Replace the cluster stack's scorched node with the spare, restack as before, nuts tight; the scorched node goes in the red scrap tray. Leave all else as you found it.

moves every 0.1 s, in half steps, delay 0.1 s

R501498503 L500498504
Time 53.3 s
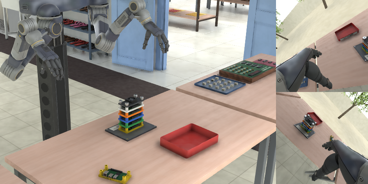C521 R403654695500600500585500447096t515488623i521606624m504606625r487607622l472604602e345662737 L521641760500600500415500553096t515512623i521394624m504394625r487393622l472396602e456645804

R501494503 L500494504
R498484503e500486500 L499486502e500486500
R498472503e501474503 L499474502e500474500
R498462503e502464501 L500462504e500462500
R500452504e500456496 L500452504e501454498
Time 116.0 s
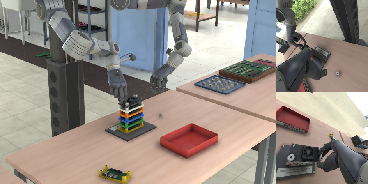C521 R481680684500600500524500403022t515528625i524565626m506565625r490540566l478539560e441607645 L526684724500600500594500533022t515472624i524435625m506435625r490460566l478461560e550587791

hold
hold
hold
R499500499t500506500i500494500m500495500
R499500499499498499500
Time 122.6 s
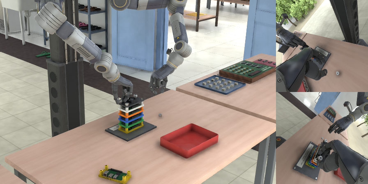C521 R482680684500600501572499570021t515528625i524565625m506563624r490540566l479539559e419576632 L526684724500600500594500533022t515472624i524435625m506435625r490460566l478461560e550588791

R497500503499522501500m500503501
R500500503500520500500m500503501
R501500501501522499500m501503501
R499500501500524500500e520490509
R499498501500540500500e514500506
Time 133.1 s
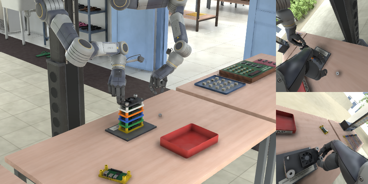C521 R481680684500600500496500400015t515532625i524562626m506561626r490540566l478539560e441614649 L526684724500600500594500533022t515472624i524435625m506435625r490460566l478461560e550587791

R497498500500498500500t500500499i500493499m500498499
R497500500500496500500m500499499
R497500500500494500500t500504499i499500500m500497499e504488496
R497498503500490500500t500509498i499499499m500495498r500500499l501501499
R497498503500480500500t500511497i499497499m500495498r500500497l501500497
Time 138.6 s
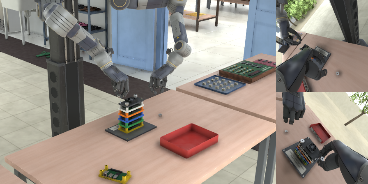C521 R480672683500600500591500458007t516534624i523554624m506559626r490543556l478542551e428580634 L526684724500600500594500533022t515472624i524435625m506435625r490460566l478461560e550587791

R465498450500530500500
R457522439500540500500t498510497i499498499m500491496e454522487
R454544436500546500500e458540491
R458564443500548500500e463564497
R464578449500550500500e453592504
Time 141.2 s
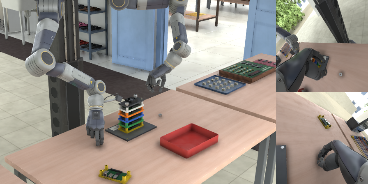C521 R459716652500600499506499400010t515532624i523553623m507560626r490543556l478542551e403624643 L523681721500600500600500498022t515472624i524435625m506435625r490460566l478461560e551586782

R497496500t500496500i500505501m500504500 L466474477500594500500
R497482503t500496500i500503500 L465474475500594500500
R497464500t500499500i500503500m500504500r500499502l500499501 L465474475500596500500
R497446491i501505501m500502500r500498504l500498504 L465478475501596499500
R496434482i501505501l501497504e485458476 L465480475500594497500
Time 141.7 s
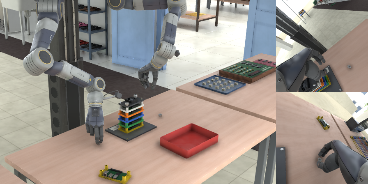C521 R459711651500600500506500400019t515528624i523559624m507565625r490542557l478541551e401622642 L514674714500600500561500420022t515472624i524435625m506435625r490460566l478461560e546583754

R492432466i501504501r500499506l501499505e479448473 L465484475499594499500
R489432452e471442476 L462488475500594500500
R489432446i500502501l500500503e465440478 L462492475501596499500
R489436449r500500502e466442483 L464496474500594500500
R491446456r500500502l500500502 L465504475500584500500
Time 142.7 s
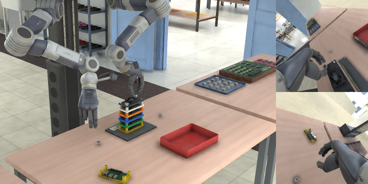C521 R455684631500600500506500400022t515528624i524565626m507566626r490541565l478539559e388599633 L498676702500600500430500429022t515472624i524435625m506435625r490460566l478461560e523580721

L501514504
hold
L500500503
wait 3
R501498504
L501500504
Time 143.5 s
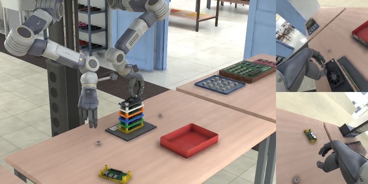C521 R455684631500600500506500400022t515528624i524565626m507566626r490541565l478539559e387598633 L498680702500600500429500430021t515471624i524435625m506435625r490460566l478461560e522582721

Lt500502500
Lt500501500
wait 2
Lt500496500i500504500m501504500
L500498503497498500500
L500498503497496500500t500496500i500504500m500504500
L500498503500494500500t500496500i500504500m500504500
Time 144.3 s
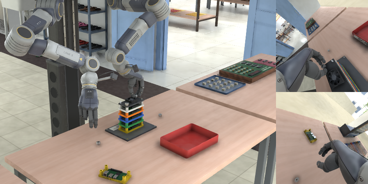C521 R455684631500600500506500400022t515528624i524565626m507566626r490541565l478539559e388599633 L498680702500600500429500430018t515470624i524437625m506437625r490460566l478461560e522582721

L500498503500490500500t500496500i500504500m500504500
L500498503500480500500t500501500i500504500m500502500
L500500503500444500500t500494498i499502499m500502499r500500499l500500499
L499500504500408500500t501487496i499504498m499505497r500500497l500500497
L499500504499392501500t502482494i498506497m499508496l501500497
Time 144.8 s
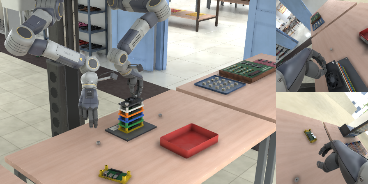C521 R455684631500600500506500400022t515528624i524565626m507566626r490541565l478539559e388599633 L498680702501600500447500415012t515468624i524442625m507440626r490460566l478461560e524584722

L500500503499388501500r500500497
R500498506 L499498504500388503500i498507498m500507497r500500497l501499498
L499498504499390501500t503485495r500500497l501500498
L499498504500390500500r500500497l500500498
L499498504500388500500r500500497l500500498
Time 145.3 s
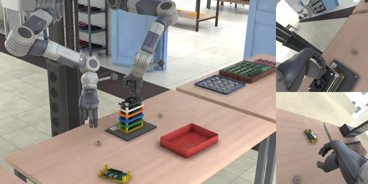C521 R456684631500600500506500400022t515528624i524565626m507566626r490541565l478539559e388599633 L498680702500600500547499412008t514465624i523442625m506441625r490460561l479460555e535590735

L499500504499388501500
L497500503499388501500r500499498l500499498
L499498501500388500500
L499498501500390500500
L499500501497394500500r499499499l500499499
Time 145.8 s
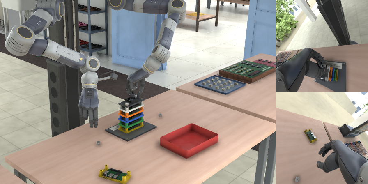C521 R456684632500600500506500400022t515528624i524565626m507566626r490541565l478539559e388599633 L498680702500600500600500499008t514465624i523442625m506442624r490460558l479459552e548591760

L499500501497398500500
L499498501499424501500
L499498499499458501500r500498499
L499500499500476500500
L499500499500480500500
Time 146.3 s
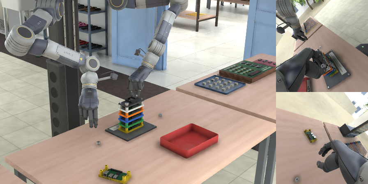C521 R455684632500600500506500400022t515528624i524565626m507566626r490541565l478539559e388599633 L498680702500600500572500569008t514465624i523442625m506441625r490458556l478458551e550580769

L499500499500480500500
L497500500499480499500
L497498500499480499500
L499498499500482500500
L499498499500480500500e488480473
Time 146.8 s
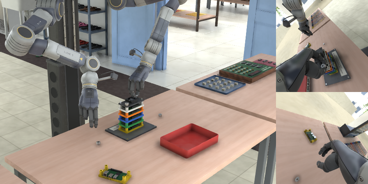C521 R456684632500600500506500400022t515528624i524565626m507566626r490541565l478539559e388599633 L498680702500600500558500582008t514465624i523442625m506441625r490457556l478458551e547570760

L499498499499480499500e493492484
L499498499499480499500e496498490
L499498499500464500500e499504493
L499498499500444500500e500514492
L499500499499434499500e508538503
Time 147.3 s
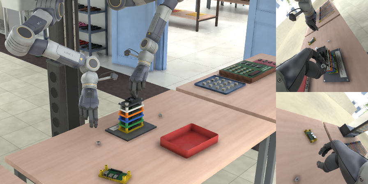C521 R456684632500600500506500400022t515528624i524565626m507566626r490541565l478539559e388599633 L498680702499600500536501593008t515466624i523442625m506442624r490457556l478458551e545567756

L499500499499422499500e513568510
L501498499500404500500
L501500499500392500500e490602473
L501500499500388500500e477606459
L501500499500388500500
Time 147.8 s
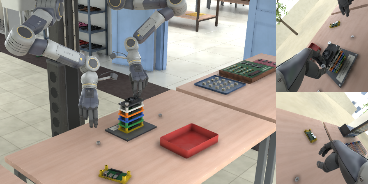C521 R455684632500600500506500400022t515528624i524565626m507566626r490541565l478539559e388599633 L498680702499600499457500590008t515466624i523442625m506442624r490457556l478458551e546586754

L501500499501388499500e455602457
L501500501501388499500e448582453
L501500501499390499500e448572464
L501500501500418500500
L501500504501462499500t504484495i499507497m500506498
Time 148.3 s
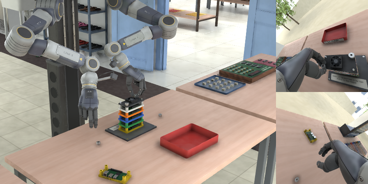C521 R455684631500600500506500400022t515528624i524565626m507566626r490541565l478539559e388599633 L498680702500600499400500508008t514466624i523443625m506442624r490457556l478458551e534611743

L501500504500490500500
hold
hold
L501500501500502500500t501492498i499503499m500503499
L501500501500504500500t499500500i500501500m499500500
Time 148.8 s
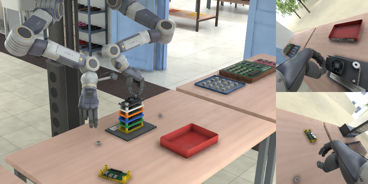C521 R455684632500600500506500400022t515528624i524565626m507566626r490541565l478539559e388599633 L498680702500600500400500491008t516466624i524443625m506442625r490457556l478458551e532614743

L501500501499510499500t500501500i500499500m500498500
L500500503499522499500t500502500i500497500m500497500
L501500501500558500500t500503500i500496500m501496500e527458507
L500500500500594500500t500503500i500496500m500496500e545426518
L500498503500610500500e551406529
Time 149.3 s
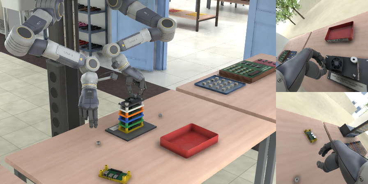C521 R455684631500600500506500400022t515528624i524565626m507566626r490541565l478539559e388599633 L498680702500600500401500514015t515469625i524439625m506439625r490457556l478458551e535610743

L499498504500612500500t500501499
L499500504500612500500i500499500m500499500r500501502l500501501
L497500506501612501500i500498500m500499500r500501504l501503503e544438594
L499498504501610501500m500499500r500503505l501502505e537460609
L501498501499608501500r500501506
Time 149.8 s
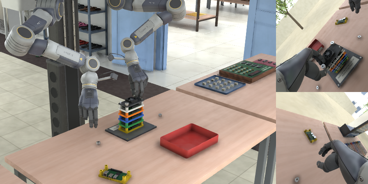C521 R455684632500600500506500400022t515528624i524565626m507566626r490541565l478539559e388599633 L498681702500600501463499593021t515472624i524436625m506436625r490458558l478460553e547588757

L500498500497608500500t500500501l500500502
L499496499499608501500r500499503l500500502
L497496497500608503500r500500502
L497498497501610501500m500498501l500500502
L497498500500612500500r500501501e480496447
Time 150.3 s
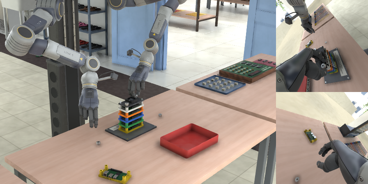C521 R456684632500600500506500400022t515528624i524565626m507566626r490541565l478539559e388599633 L498680702501600500560500580021t515472625i524435625m506437624r490459565l478461558e547568758

L494498500500612503500m501496502e495540469
L496502504501612501500m501495502l501500501e502570479
L500502503501612499500e493576467
L500502500501612499500m499500500e478564446
L497500500501612499500
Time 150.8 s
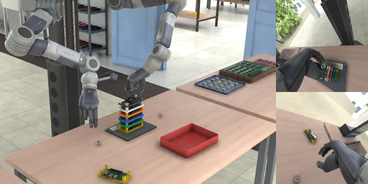C521 R456684632500600500506500400022t515528624i524565626m507566626r490541565l478539559e388599633 L498680702500600499599500486023t515472625i524435625m507433626r490460566l479461559e544578748

L494498500501612499500m500501499
L494498500500612500500
Re503500500 L496500501500612500500e450518440
L496500501500610500500
L497500503500610500500
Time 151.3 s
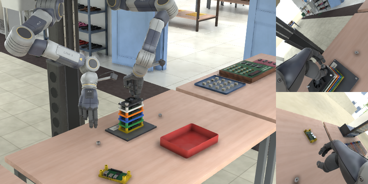C521 R455684631500600500506500400022t515528624i524565626m507566626r490541565l478539559e388599633 L499680702500600499545499411022t515472625i524435625m506434625r490460566l479461559e531583729

Re503502500 L497500503501612499500e459494464
L497498503500610497500e473494476
L497498503499604499500
L500500503500570500500
L500500503500528500500
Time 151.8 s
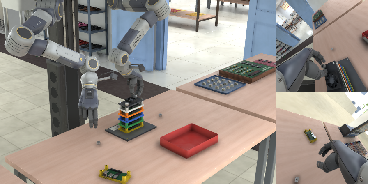C521 R455684631500600500506500400022t515528624i524565626m507566626r490541565l478539559e388599633 L498680702500600500437500422022t515472625i524435625m507434625r490460566l479461559e522581721

hold
hold
L499498504500496500500t500497499i500501500m500502500
L499498504500494500500t500494499i500504500m500505500
Lt500495500
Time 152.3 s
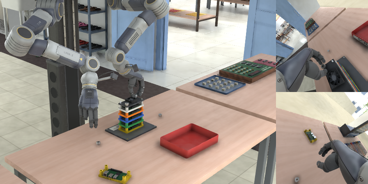C521 R456684631500600500506500400022t515528624i524565626m507566626r490541565l478539559e388599633 L498680702500600500428500430022t515472625i524435625m507434625r490460566l479461559e521580720

L500500503500496500500i500504500m500505500
L500500503500490500500t500502500i500504500m500505500
L500500503500478500500i500504500m500502500
L500500503499444501500i500504501m500499500
L500500503499408501500t500498500i499500500m500502499
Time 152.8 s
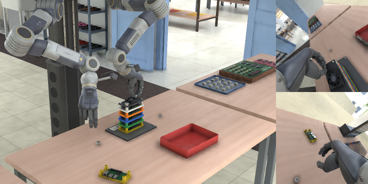C521 R455684632500600500506500400022t515528624i524565626m507566626r490541565l478539559e388599633 L498680702500600500436500423013t515469624i524441625m507441626r490460566l479461559e521580720

L500500503500390500500t500493499i499501499m500504499r500500499l500500499
L499500501500388500500t501489497i499503498m499507498r500500497l500500497
L499498504499390501500t501488497i499505498m499507497
L499500504499390501500t501491497r500500497l501500497
L500498503499388501500t500493498i499504499m500504498r500500497
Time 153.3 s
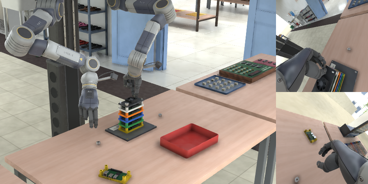C521 R456684631500600500506500400022t515528624i524565626m507566626r490541565l478539559e388599633 L498680702501600500528500404010t515467624i524442625m506442625r490460563l479461557e532587730

L500498503499388501500r500500497l501499498
L500500503500388500500r500500497l500500498
L500498503500388500500l500500498
L499498501500390500500r500499497l500500498
L499500501499390501500
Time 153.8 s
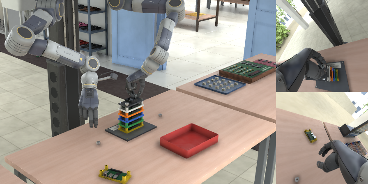C521 R455684632500600500506500400022t515528624i524565626m507566626r490541565l478539559e387599633 L498680702500600500598500478010t515467624i524442625m506442625r490460559l479461554e546589753

L499500501497390500500
L500498500499396499500r499499499l500499499
L500498500499420501500t500492497m500505498
L500500500499448501500t500490497i499505498m500506497r500499499l500499499
L500500500500464500500t500492498i499504499m500506498r500498499l500499499
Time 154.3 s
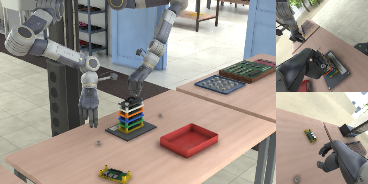C521 R455684632500600500506500400022t515528624i524565626m507566626r490541565l478539559e388599633 L498680702500600500575500567010t515467624i524442625m506441625r490459557l478459552e550578767

L500498500500468500500t500493498m500505498
L499498501499468499500
L497498500499468499500e482470459
L499498499500460500500e492492480
L500498500500440500500e497512489
